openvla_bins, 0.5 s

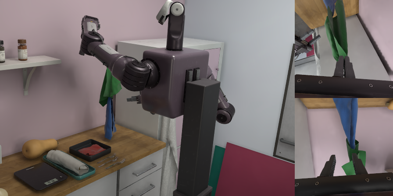R -96 5 1924, -84 6 54, -52 20 -83, 40. L -241 -220 1874, 37 59 72, -52 -51 69, 2. Base. Camera 1708, 6 -96 -27

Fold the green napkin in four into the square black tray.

130 117 122 132 123 130 92 130 115 125 128 128 128 7 128 128 128
